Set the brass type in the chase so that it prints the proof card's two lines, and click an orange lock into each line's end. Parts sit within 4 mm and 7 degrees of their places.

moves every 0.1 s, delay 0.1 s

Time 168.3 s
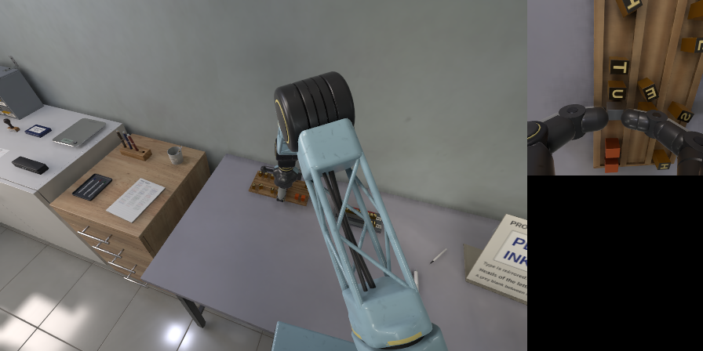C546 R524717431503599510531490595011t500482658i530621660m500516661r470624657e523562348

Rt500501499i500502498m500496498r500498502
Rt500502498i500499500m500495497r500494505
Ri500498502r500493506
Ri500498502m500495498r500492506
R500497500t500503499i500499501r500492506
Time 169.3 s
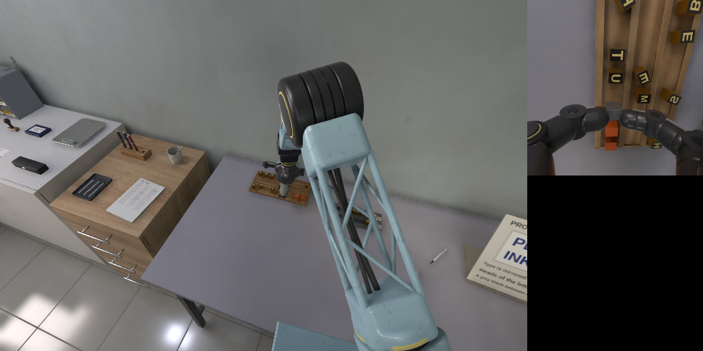C546 R529706429504599511531488594011t500481658i530612668m500515660r470605671e525553342

R549482477502501498500i500497502r500492504
R553491474502500498500
R553496474502500498500i500498501r500496502
R555499474502500498500i500498501r500497501
R555499474502501498500i500497501r500497501
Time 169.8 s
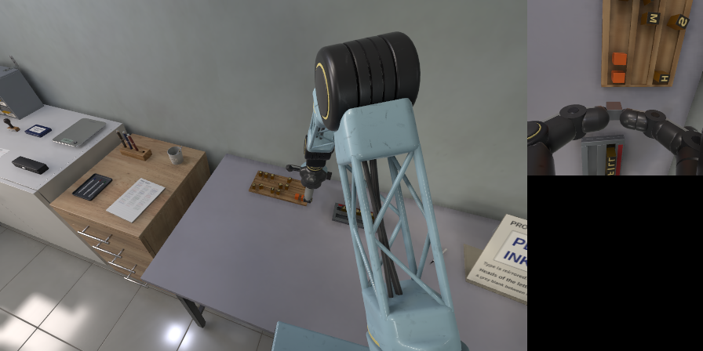C546 R555701417507599516531483594011t500481658i530607671m500515660r470597675e539541336

R554500473502501498500i500496502
R554500473i500495503
R554501473501500498500i500494503
R553503474502500498500
R552506475502501498500
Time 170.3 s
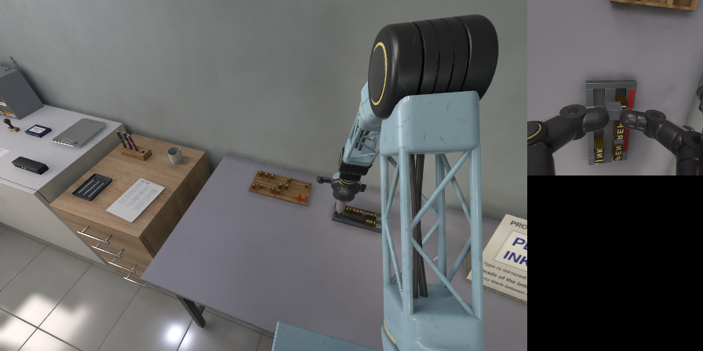C546 R582702403510598519531479593011t500481658i530599674m500515660r470594676e557535332

R547510477502501498500i500497501
R539515481502501498500i500496501
R525518486502500498500
R514516493502500498500
R505512497502500499500
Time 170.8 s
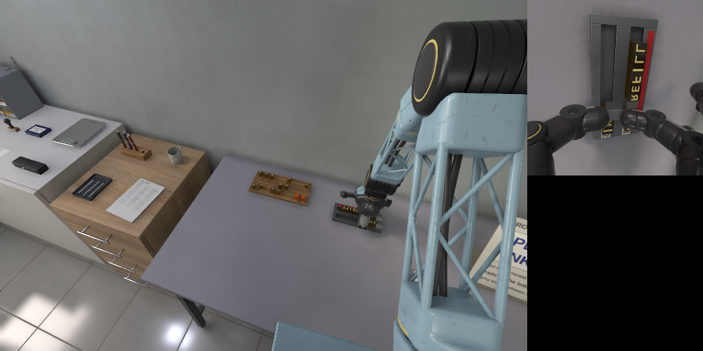C546 R599709395513596523531474592011t500481658i530595676m500515660r470594676e570537333

hold
R501501500
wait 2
R500500500
R500502500
R501504500
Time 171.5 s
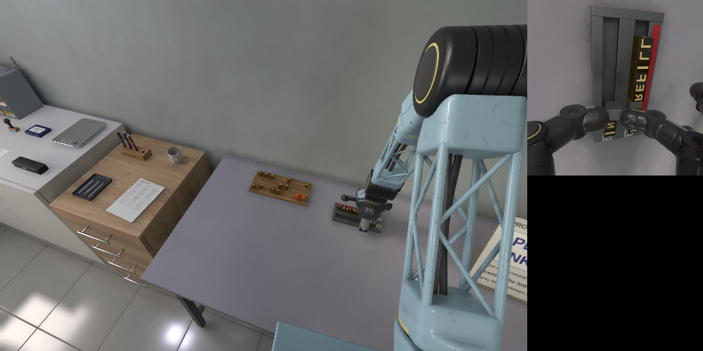C546 R599710395513596524531473591011t500481658i530595676m500515660r470594676e571539334

R502506500
R502506500501500499500
R501506500
R501506499
R501505498
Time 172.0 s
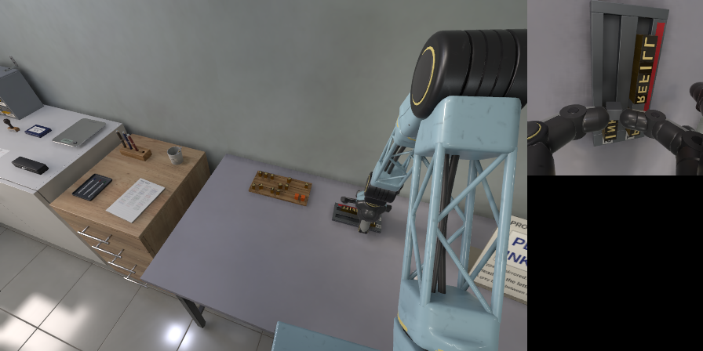C546 R600713395514596525530472591011t500481658i530595676m500515660r470594676e572541336

R501504498
R500502498
R500502498
R501503499497500501500
R502503501494500502500
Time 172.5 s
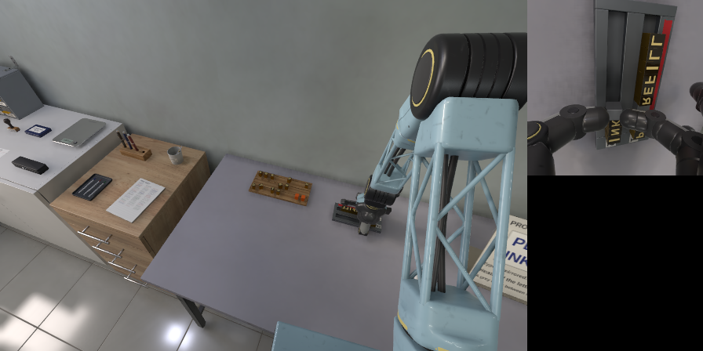C546 R600715394514596525530472591011t500481658i530595676m500515660r470594676e572542337

R503504502492500503500
R503504501492500503500
R502502501493500504500
R501501501495500505500
hold
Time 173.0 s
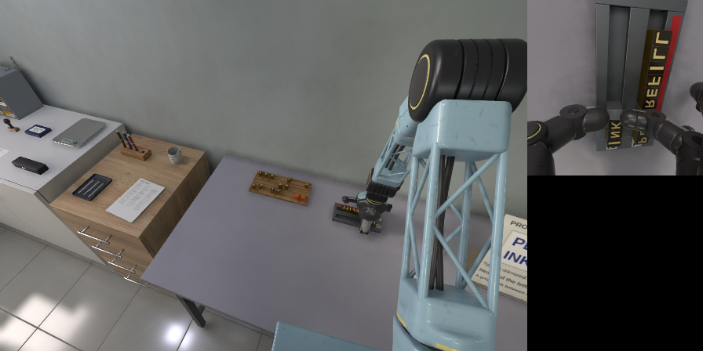C546 R601717395508599512531486594011t500482658i530595676m500515660r470594676e576544339

hold
R500500500
hold
hold
Rt500502499m500496498
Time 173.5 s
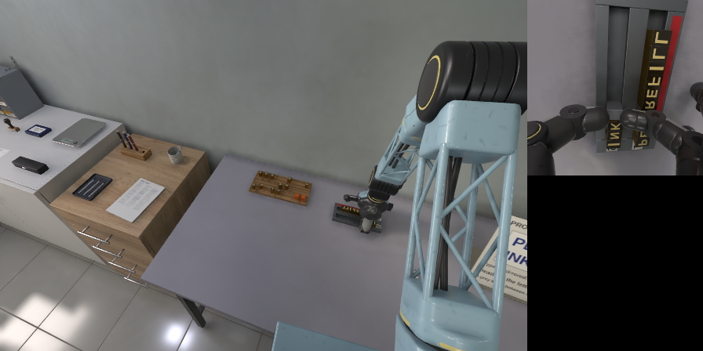C546 R602717395506599511532487594011t500481658i530595676m500515660r470594676e577545339

Rt500501500m500499500
Rt500499500m500501500
hold
Rt500498500m500502500
Rt500498500i500502499m500502500r500502499
Rm500502500
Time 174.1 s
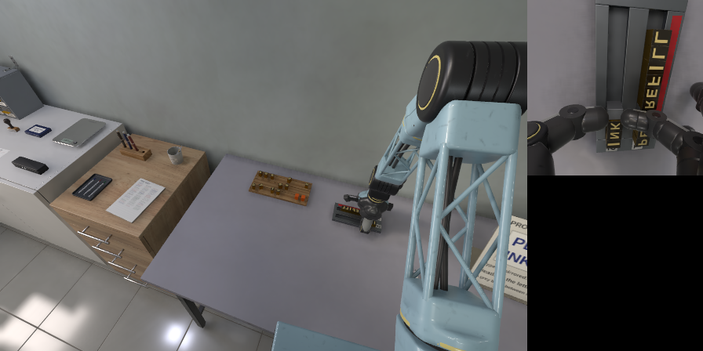C546 R601717395506599511532487594013t500480658i530595676m500517660r470594676e577545339

Ri500514493r500514493
R500495500i500517491r500520489
R499487500i500520488r500519488
R492479504499500500500i500516489r500515489
R480474509i500511491r500511492e476486491
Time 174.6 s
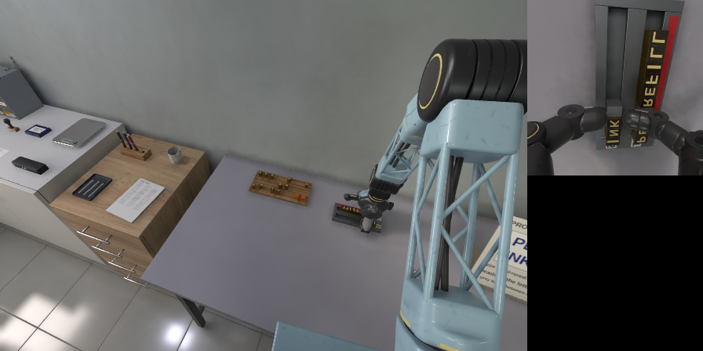C546 R601714395506599511532487594016t500479658i530615665m500518660r470615665e575542337

R466476516498500501500i500507494r500507494e468489495
R455482520r500504497e463495499
R449490524498500501500e462502504
R447495525e463506507
R447498525498500501500e465509508
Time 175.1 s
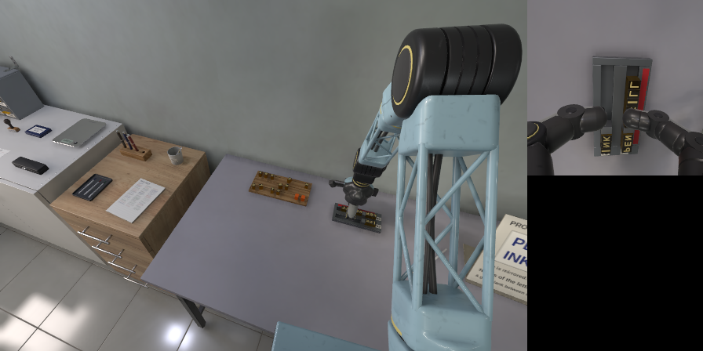C546 R581705404505600509532490594016t500479658i530624657m500518660r470625657e558540336

R447500524e466511508
R446500525499499501500e468512508
R446499524499499501500e469512507
R447500524499500501500e470514508
R447500525499500501500e471515508
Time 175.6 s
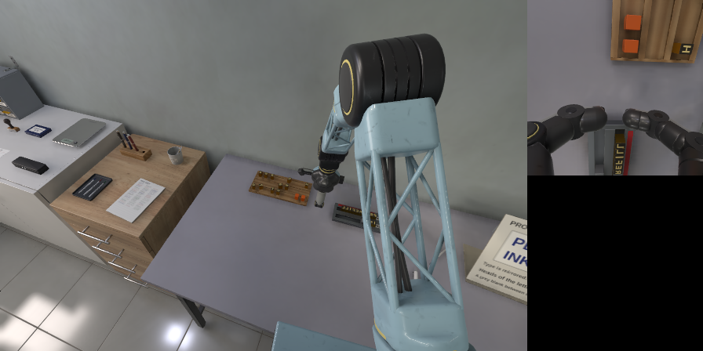C546 R554704416504600506532493595016t500479658i530625657m500518660r470625657e541546340

R447500525499500502500e472516508
R447500524499500502500e473518508
R448502523498500501500e475520508
R448503524499500501500e476522509
R453507522499500501500
